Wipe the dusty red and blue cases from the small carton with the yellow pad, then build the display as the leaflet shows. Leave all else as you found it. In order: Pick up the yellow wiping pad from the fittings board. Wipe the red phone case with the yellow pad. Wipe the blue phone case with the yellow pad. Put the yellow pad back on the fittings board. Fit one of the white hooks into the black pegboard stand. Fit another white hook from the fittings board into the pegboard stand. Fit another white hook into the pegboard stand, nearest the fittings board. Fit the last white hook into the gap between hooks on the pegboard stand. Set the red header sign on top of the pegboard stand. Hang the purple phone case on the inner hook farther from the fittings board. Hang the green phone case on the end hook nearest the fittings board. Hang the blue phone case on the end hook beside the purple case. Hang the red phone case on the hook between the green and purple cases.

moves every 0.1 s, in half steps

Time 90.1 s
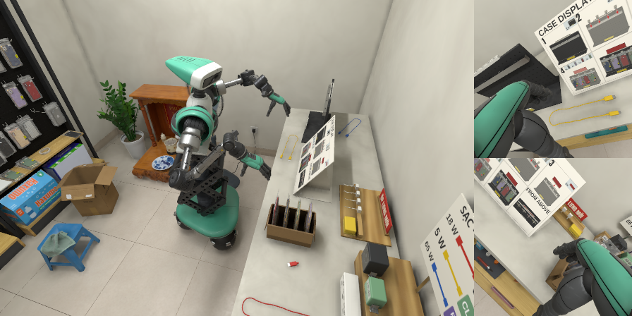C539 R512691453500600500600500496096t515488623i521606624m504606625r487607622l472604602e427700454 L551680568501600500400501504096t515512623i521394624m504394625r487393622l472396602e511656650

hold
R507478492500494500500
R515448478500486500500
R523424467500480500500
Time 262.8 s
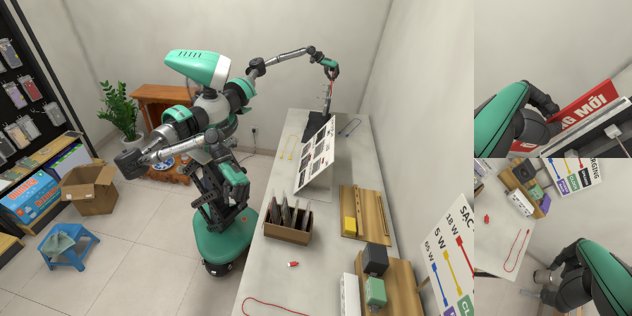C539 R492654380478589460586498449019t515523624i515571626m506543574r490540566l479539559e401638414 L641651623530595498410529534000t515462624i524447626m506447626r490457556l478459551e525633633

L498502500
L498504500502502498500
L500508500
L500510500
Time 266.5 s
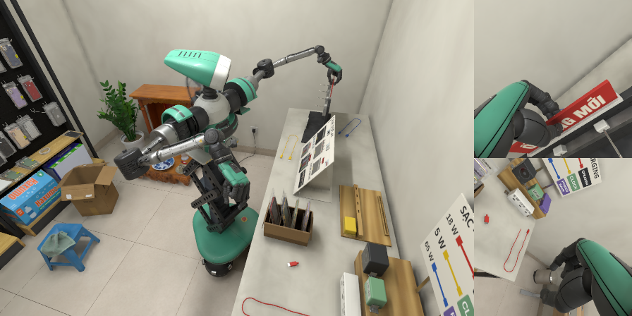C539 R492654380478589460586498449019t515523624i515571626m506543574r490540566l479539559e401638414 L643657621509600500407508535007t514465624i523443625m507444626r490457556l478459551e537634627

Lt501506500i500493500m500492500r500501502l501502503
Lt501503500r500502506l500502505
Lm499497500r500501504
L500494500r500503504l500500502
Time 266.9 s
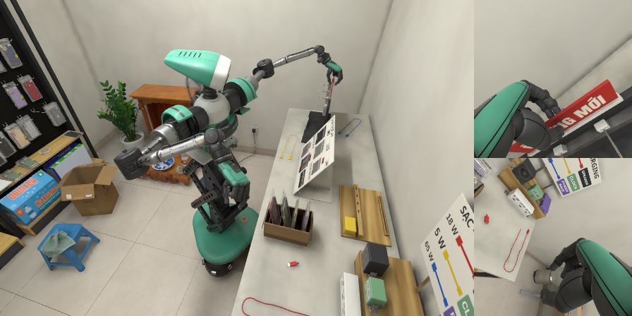C539 R492654380478589460586498449019t515523624i515571626m506543574r490540566l479539559e401638414 L643657621509600500407508535017t515469624i523437625m507436626r490459561l478461556e537634627

L502468500r500502504l501500502
L500440496t500502500i500497500m500498500
L493434482t500503500
L486446463498500500500r500499501l500500502
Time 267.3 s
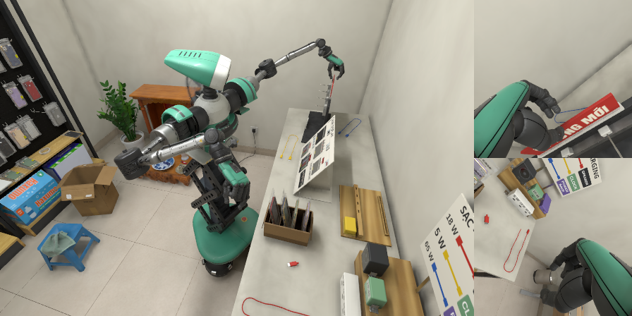C539 R492654380478589460586498449019t515523624i515571626m506543574r490540566l479539559e401638414 L643648620509600500407508535021t515471624i523435625m506435626r490461564l479461558e540633625

L478470433496500500500r500499501
L469492412496500502500r500499501
L462506400496500502500
L460508398494498502500
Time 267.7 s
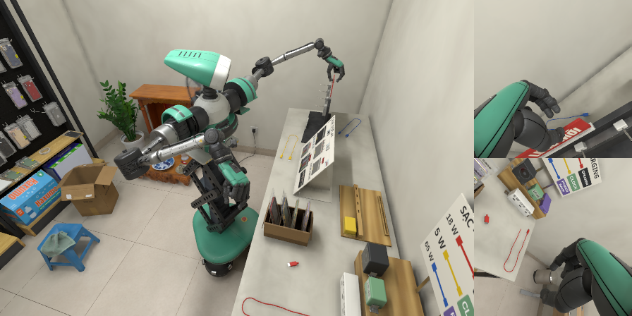C539 R492654380478589460586498449019t515523624i515571626m506543574r490540566l479539559e401638414 L635645600508600497406508534022t515472624i523434625m506434626r490460566l478461559e535631628

L462508396492498502500
L464508398494500502500
L464508398494500502500e494488500
L464510400494500502500
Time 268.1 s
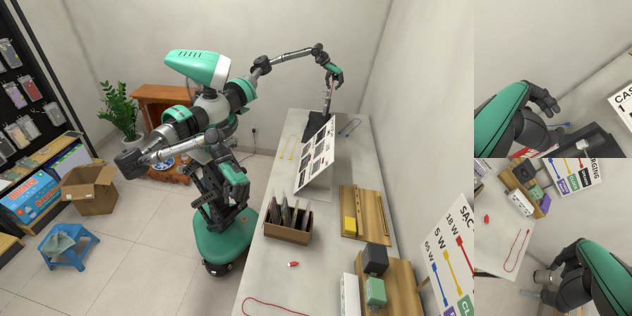C539 R492653380478589460586498449019t515523624i515571626m506543574r490540566l479539559e401638414 L627646579506600493406508533023t515472624i523434625m506434626r490460566l478461559e532629629

L462512400494500502500
L462514398494500502500
L464514400494500502500
L464518400494500502500
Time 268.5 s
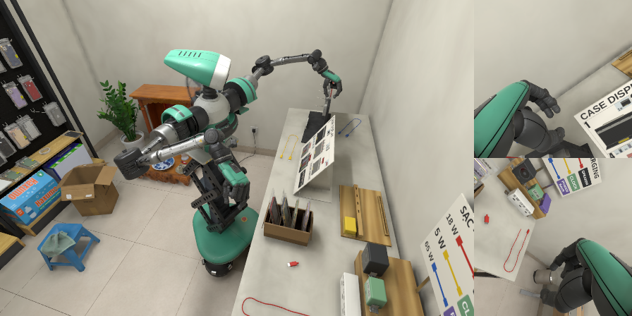C539 R492654380478589460586498449019t515523624i515571626m506543574r490540566l479539559e401638414 L619649557505599490406508533023t515472624i523434625m506434626r490460566l478461559e535629627

L464520400494500502500
L464520400494500502500
L464520400494500502500
L464520400494500500500
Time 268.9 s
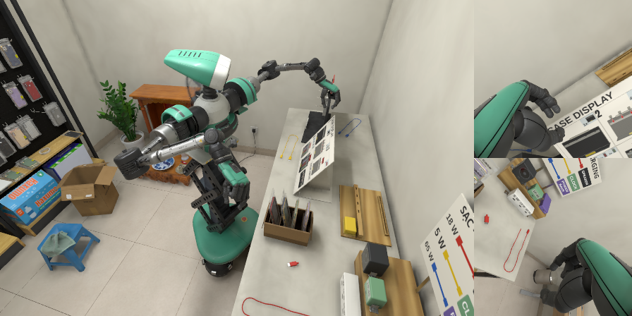C539 R492654380478589460586498449019t515523624i515571626m506543574r490540566l479539559e401638414 L611653536503599486406508532023t515472624i523434625m506434626r490460566l478461559e545634622

L464520400494500500500
L464520400494498502500
L464522400494498502500
L462520398494500502500
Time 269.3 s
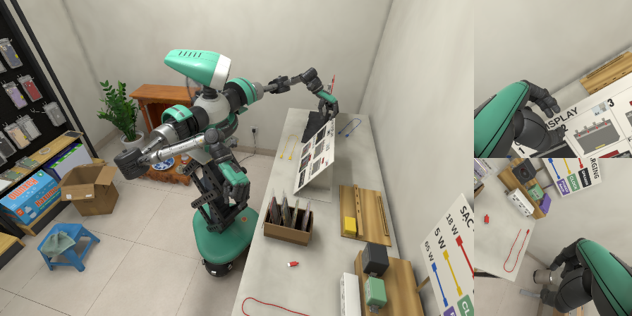C539 R492654380478589460586498449019t515523624i515571626m506543574r490540566l479539559e401638414 L603658515502598482405508531023t515472624i523434625m506434626r490460566l478461559e560652607

L462520398494500502500
L462520398
L462520400496500500500
L462520400494500502500e523522412
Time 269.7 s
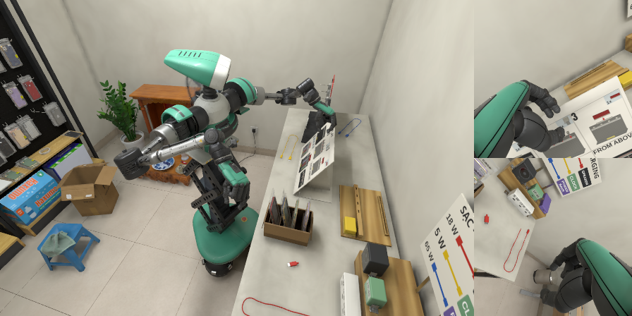C539 R492654380478589460586498449019t515523624i515571626m506543574r490540566l479539559e401638414 L595662494501598479405508531023t515472624i523434625m506434626r490460566l478461559e568663586

L462520400494500502500
L462520400494500502500
L462520400494500500500
L462522400494500500500
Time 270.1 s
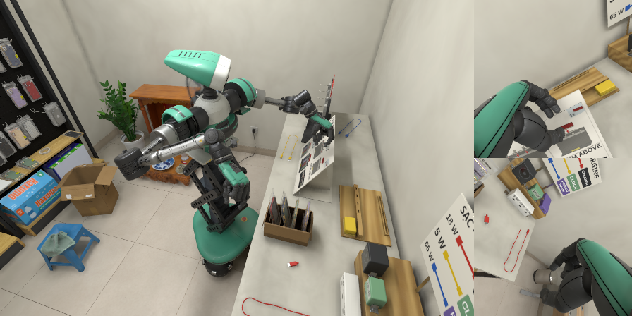C539 R492654380478589460586498449019t515523624i515571626m506543574r490540566l479539559e401638414 L588666475499597475405507530023t515472624i523434625m506434626r490460566l478461559e570666567

L462520400494500500500
L462520400494500502500
L464520402494498502500
L464520402494498502500e481498421
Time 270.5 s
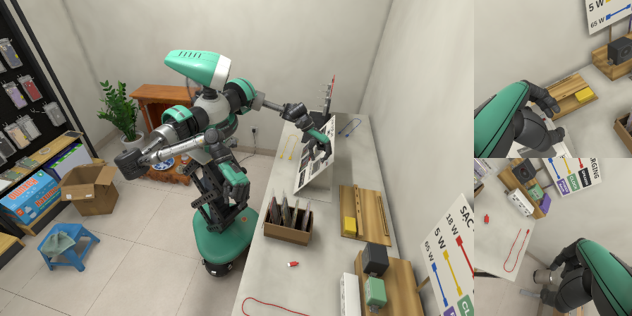C539 R492654380478589460586498449019t515523624i515571626m506543574r490540566l479539559e401638414 L579671451498596472405507529023t515472624i523434625m506434626r490460566l478461559e568668549

L462520400494500500500
L462520400494500500500
L462520402494500502500
L464520402492500502500
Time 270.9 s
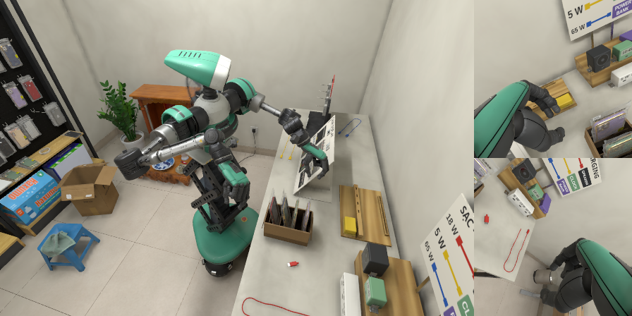C539 R492654380478589460586498449019t515523624i515571626m506543574r490540566l479539559e401638414 L572674433497595469405506529023t515472624i523434625m506434626r490460566l478461559e562668532

L464520400
L466518408494498500500e456484433
L476512441
hold
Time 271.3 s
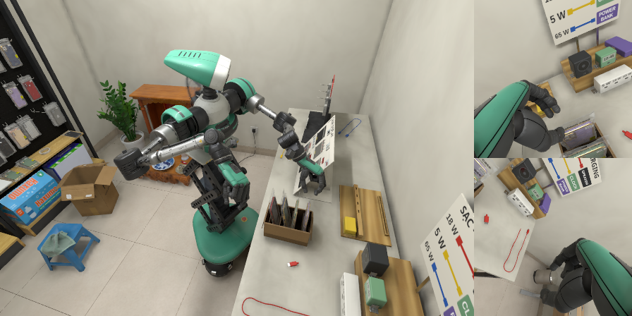C539 R492654380478589460586498449019t515523624i515571626m506543574r490540566l479539559e401638414 L565678414496594466404507528023t515472624i523434625m506434626r490460566l478461559e553665519

hold
hold
hold
hold
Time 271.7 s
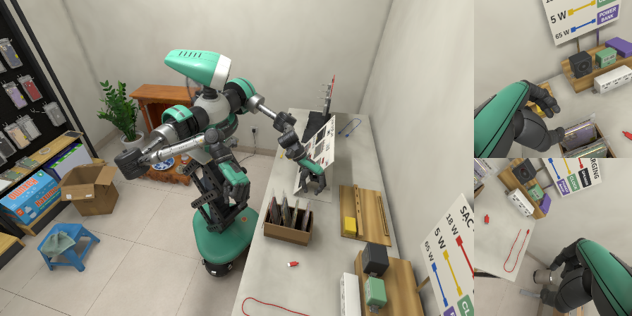C539 R492654380478589460586498450019t515523624i515571626m506543574r490540566l479539559e401638414 L565678415496594465404507528023t515472624i523434625m506434626r490460566l478461559e553665519

L502524498
L504548498
L504560500
L502554502
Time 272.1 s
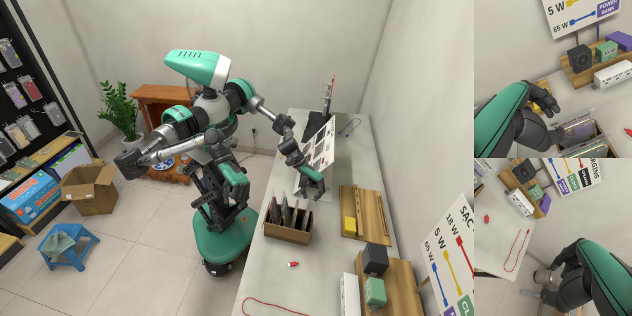C539 R492654380478589460586498449019t515523624i515571626m506543574r490540566l479539559e401638414 L566686414496594465404507528023t515472624i523434625m506434626r490460566l478461559e552669520

L500534502
hold
hold
Lt500497500i500502500m500504500
Lt500495500i500504500m500506500
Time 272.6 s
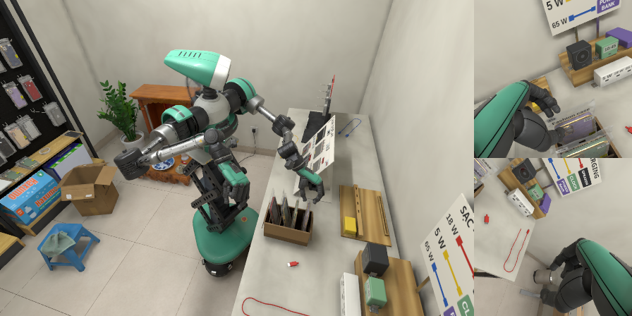C539 R492654380478589460586498449019t515523624i515571626m506543574r490540566l479539559e401638414 L566690414496594465404507528021t515472624i523435625m506435626r490460566l478461559e552671521

Lt500495500i500504500m500506500
Lt500495500i500504500m500506499
Lt500495500i500504500m500506500
Lt500496500i500505500m500505500
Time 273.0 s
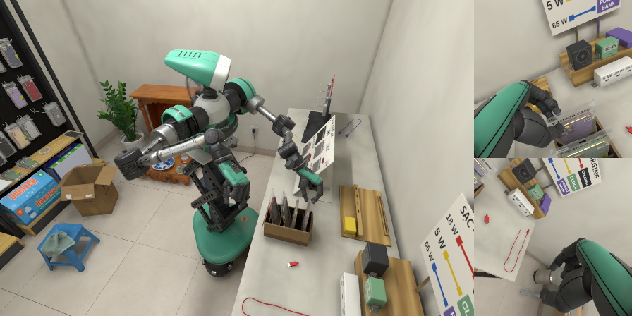C539 R492654380478589460586498449019t515523624i515571626m506543574r490540566l479539559e401638414 L566690414496594465404507528010t515466624i523439625m506442625r490460566l478461559e552671521

Lt500495500i500505500m500505500
Lt500495500i500505500m500505500
Lt500495500i500505500
Lt500500499i500505500m500501499
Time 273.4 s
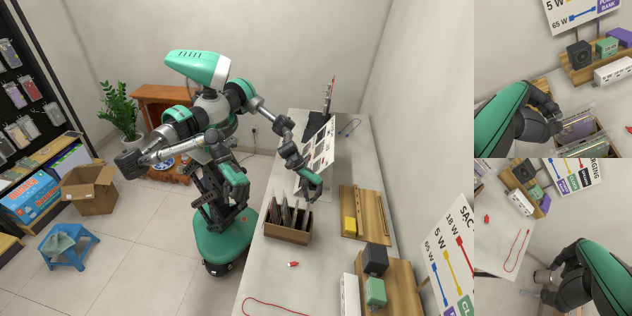C539 R492654380478589460586498449019t515523624i515571626m506543574r490540566l479539559e401638414 L566690414496594465404507528000t515462625i524445625m507447626r490460566l478461559e552671521

Lt500494498i500501499m499504498
Lt501489496i499502498m499506497r500500497l501500498
Lt501485495i499503498m499507497
Li499504498m500507496r500500497l501500497
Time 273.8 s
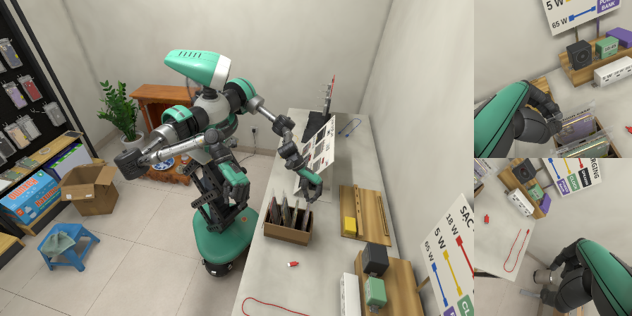C539 R492654380478589460586498449019t515523624i515571626m506543574r490540566l479539559e401638414 L566690414496594465404507528000t515460624i523447625m506448626r490460564l479461558e552671521

Lm500508496r500500497
Lr500500497l500500498
Lr500500497l500500498
L500492500
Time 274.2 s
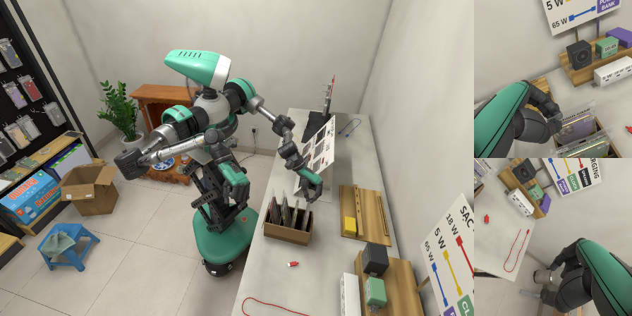C539 R492654380478589460586498449019t515523624i515571626m506543574r490540566l479539559e401638414 L566690414496594465404507528000t515460624i523447625m507448626r490460560l479461555e552671521

L500454500r500499497l500499498
L500414500e507456488
L500390500e507440486
L500390502r499499498l500499498
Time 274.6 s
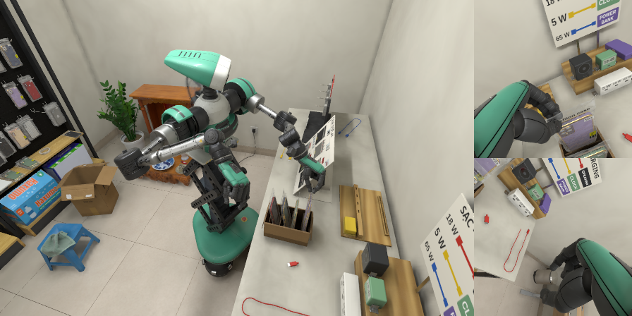C539 R492654380478589460586498449019t515523624i515571626m506543574r490540566l479539559e401638414 L566673414496594465404507528000t515460624i524447625m507448626r490459558l479460553e553664518

L500390504
L505400514
L517428547r500498499l500499499
L527462583e552492565
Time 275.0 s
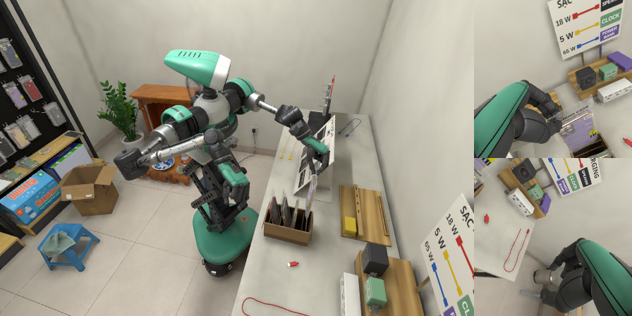C539 R491654380478589460586498449019t515523624i515571626m506543574r490540566l479539559e401638414 L568655421496594465404507528000t516460624i524447625m507449626r490457556l478458551e554654517

L534484604e564502590
L533488610500504502500
L517484609500512500500
L500476604498520498500
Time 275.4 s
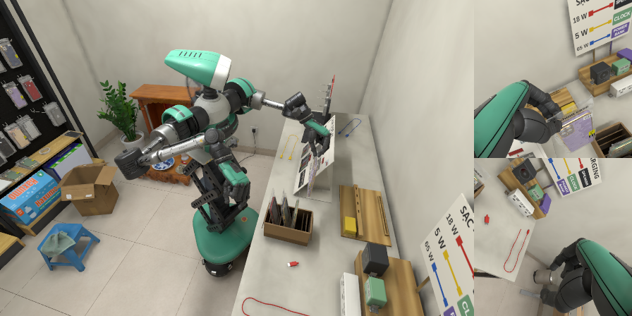C539 R492654380478589460586498450019t515523624i515571626m506543574r490540566l479539559e401638414 L573651443495593464406508533000t516460624i524447625m507449626r490457555l478458551e566657536

L482472599498530498500
L470468596498536498500
L466466596498540496500
L466466596498540496500
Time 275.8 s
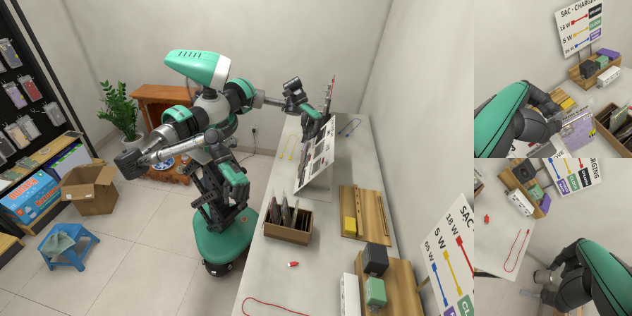C539 R492654380478589460586498450019t515523624i515571626m506543574r490540566l479539559e401638414 L567645463489593464418512556000t516460624i524447625m507449626r490457555l478458551e571660553

L466468594498540498500
L463468592498540498500e503502580
L463466592498540496500e499500576
L467468588500538496500
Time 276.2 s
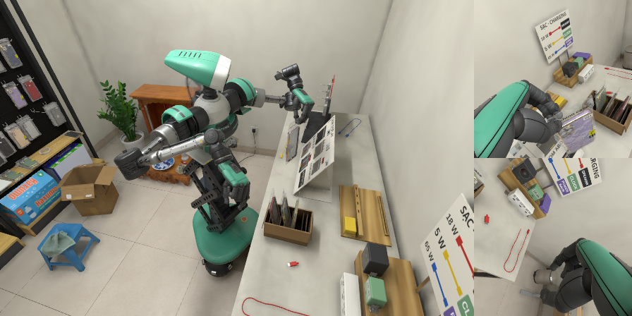C539 R492654380478589460586498450019t515523624i515571626m506543574r490540566l479539559e401638414 L560639480483592466434515573000t516460624i524447625m507449626r490457555l478458551e571661570

L479480557500526498500
L491492521
L498500500
hold
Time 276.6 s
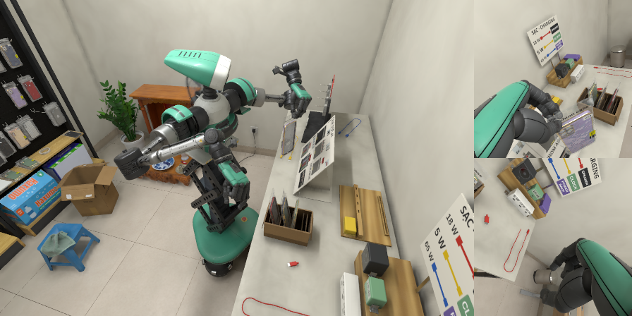C539 R492654380478589460586498449019t515523624i515571626m506543574r490540566l479539559e401638414 L557636487480593468443516580000t516460624i524446625m507449626r490457555l478458551e571661575

B500500501
B499503507
B498508519
B497514533
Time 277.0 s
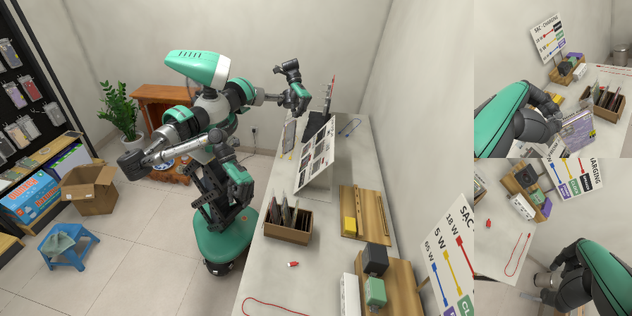C539 R495654381479589459587498452019t515523624i515571626m506543574r490540566l479539559e405638414 L558636490481593468441515579000t516460624i524446625m507449626r490457555l478458551e570662578

B496520545
L506500508 B495525556
B494528565
B493530572
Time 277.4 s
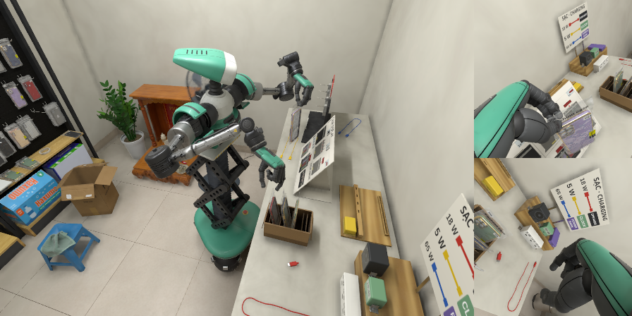C539 R528654402487589456595498468019t515523624i515571626m506543574r490540566l479539559e428638416 L570636520487593465427515567000t516460624i524446625m507449626r490457555l478458551e566661604

B492532576
B492532578
B492532576
B492531572
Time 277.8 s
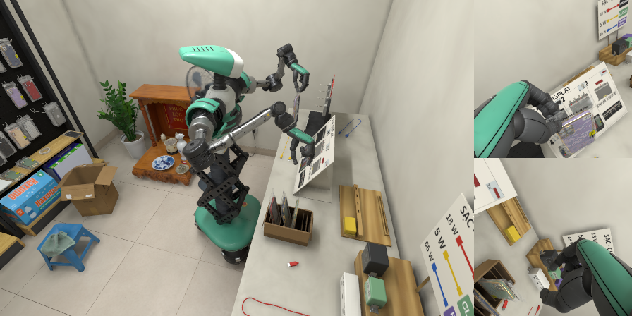C539 R560654433497589454599498490019t515523624i515571626m506543574r490540566l479539559e460638425 L575636558495593463414516549000t516460624i524446625m507449626r490457555l478458551e552662639

B493528566
B494524558
B496519547
B497515534
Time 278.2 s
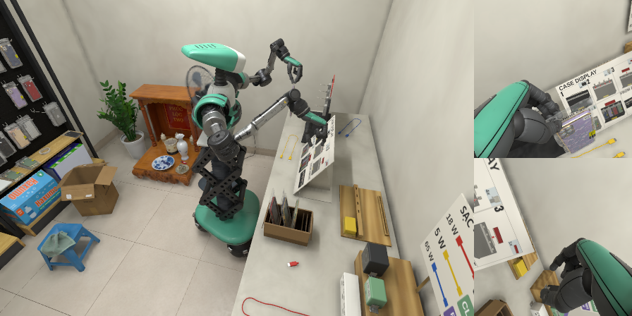C539 R577653458504589454600498505019t515523624i515571626m506543574r490540566l479539559e482638436 L573636583501593462408516536000t516460624i524446625m507449626r490457555l478458551e537662663

B499509521
hold
hold
Li499503499m498508495
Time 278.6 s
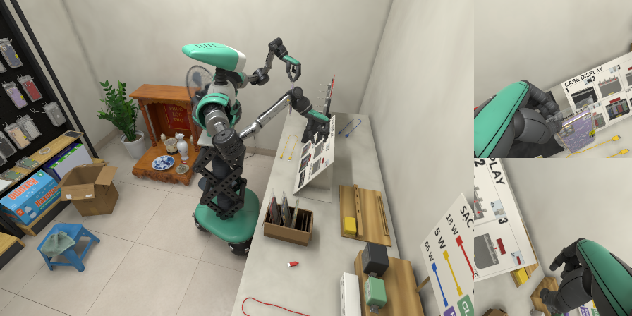C539 R581653464505589454600498508019t515523624i515571626m506543574r490540566l479539559e487638439 L572636589502593462407516533000t516460624i524446625m507449626r490457555l478458551e533662668

hold
hold
Li499505499m500507497
hold
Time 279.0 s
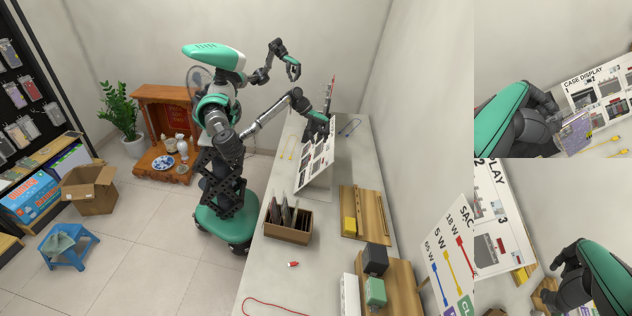C539 R580654463505589454600498508019t515523624i515571626m506543574r490540566l479539559e487638439 L572636589502593462407516533000t515460624i523445625m505449625r490457555l478458551e533661668

hold
hold
L525518532
L551538567
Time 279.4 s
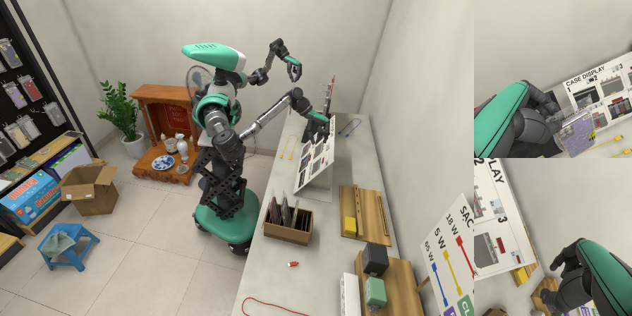C539 R580654463505589455600498508019t515523624i515571626m506543574r490540566l479539559e487638439 L576639593502593463407515533000t515460624i523446626m506449625r490457555l478458551e532663669

L562550586
L562550586
L563548581
L560546577
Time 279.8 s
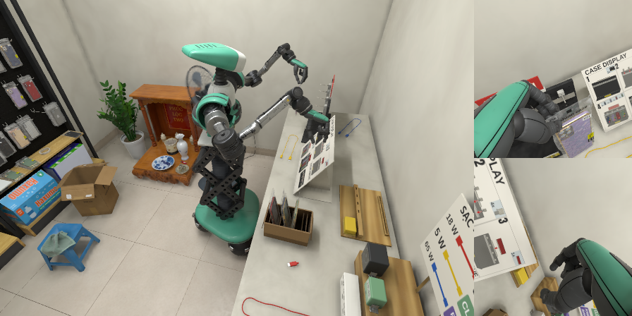C539 R580654463505589454600498508019t515523624i515571626m506543574r490540566l479539559e487638439 L589649610502592462407516533000t515460624i523446626m506449625r490457555l478458551e521668676

L560546577
L561548580
L563548581
L563548581502498501500
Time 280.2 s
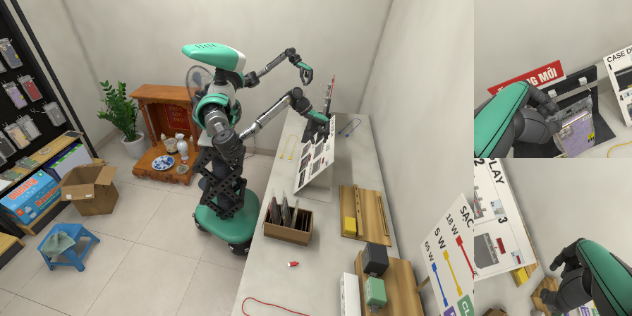C539 R580654463505589454600498508019t515523624i515571626m506543574r490540566l479539559e487638439 L603659627502592462407516533000t515460624i523446626m506449625r490457555l478458551e517670678

L561546580
L560546577
L560546577
L561546576t499488495i499505497m500506496
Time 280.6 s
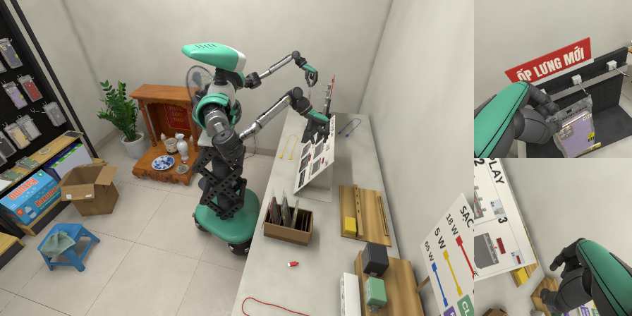C539 R580654463505589454600498508019t515523624i515571626m506543574r490540566l479539559e487638439 L616669644502593462406515532000t515460624i523446626m506449625r490457555l478458551e520671675

L563546553
L563542527
L545526507
L525512497
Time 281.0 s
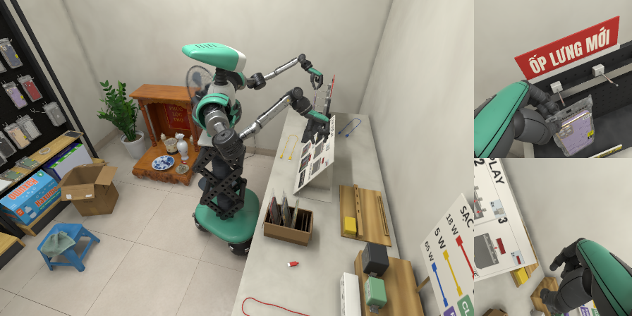C539 R581654463505589454600498508019t515523624i515571626m506543574r490540566l479539559e487638439 L627676649502593462406515532000t515460624i523446625m507449625r490457555l478458551e528670670

hold
hold
hold
hold
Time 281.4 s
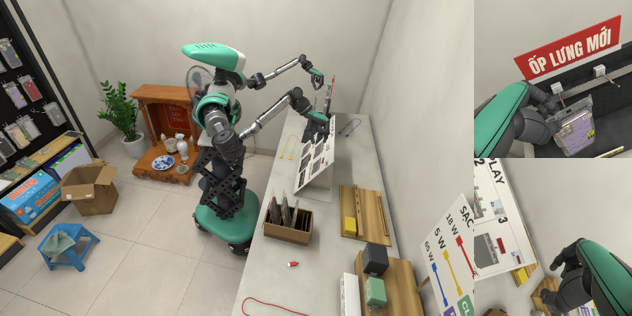C539 R580654463505589454600498508019t515523624i515571626m506543574r490540566l479539559e487638439 L628676649502593463406515532000t515460624i523446625m507449625r490457555l478458551e528670669

L510500499502510501500
L519502500503518502500
L521504497502516501500
L519506495502508501500
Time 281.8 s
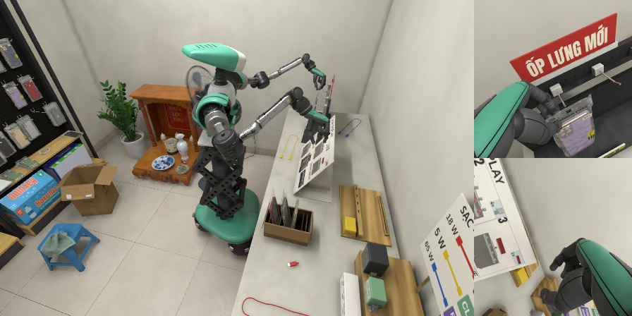C539 R581654463505589454600498508019t515523624i515571626m506543574r490540566l479539559e487638439 L631677649498593464410514541000t515460624i523446625m507449625r490457555l478458551e534667665

L518508494
L516506493
L517506492
L516506493
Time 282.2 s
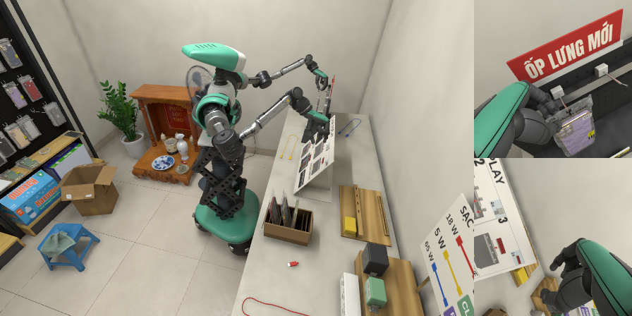C539 R580654463505589454600498508019t515523624i515571626m506543574r490540566l479539559e487638439 L635679647498593465410513541000t515460624i523446625m507449625r490457555l478458551e537665662

L512504496
L504502498
hold
hold
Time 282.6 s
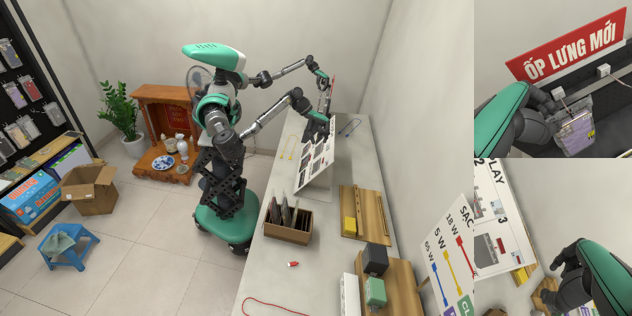C539 R580654463505589454600498508019t515523624i515571626m506543574r490540566l479539559e487638439 L636679647498594465410513541000t515460624i523446625m507449625r490457555l478458551e538664660

hold
hold
Lt500494498i500502499m499503498
Lt501500500i500501500m500501500
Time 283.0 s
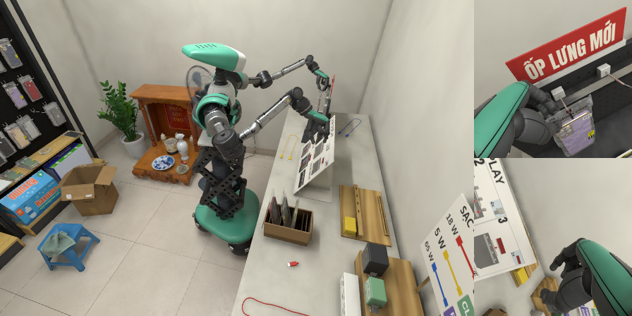C539 R580654463505589454600498508019t515523624i515571626m506543574r490540566l479539559e487638439 L636679647498594465410513541000t515460624i524446625m506448625r490457555l478458551e538664660

Lt500501500i500499500m500499500
Lt500501500i500498500m500498500
Lt499502500i500497500m500498500
Lt499502500i500497500m500497500
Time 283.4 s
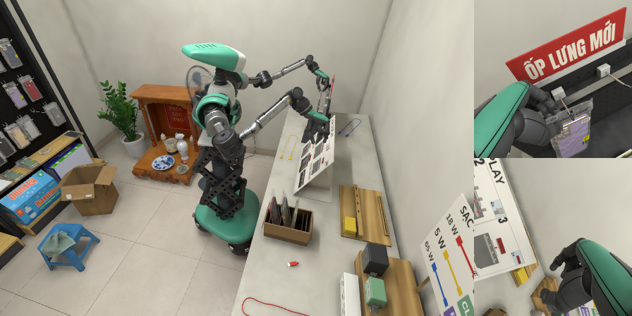C539 R580654463505589454600498508019t515523624i515571626m506543574r490540566l479539559e487638439 L636679647498594465410514541002t516462624i524444625m507446625r490457555l478458551e538664661

Lt500505500i500495500m500492500r500502504l500501503
hold
Lr500502507l501502506
Lt500502500r500500504l500501503
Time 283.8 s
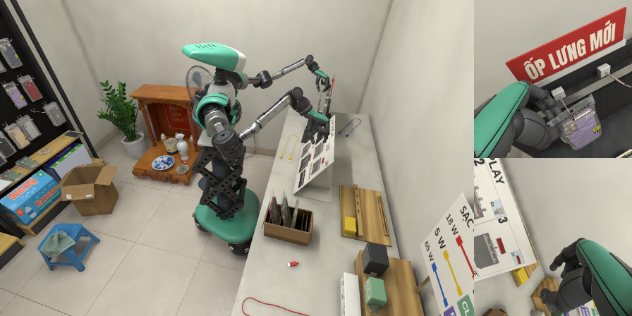C539 R580654463505589454600498508019t515523624i515571626m506543574r490540566l479539559e487638439 L636679647498594465410513541013t515467624i524439625m507439625r490459561l478460555e538664661

L497482501r500500504l500500503
L496454502l500500502
L482440506r500500502
L462446512r500500502
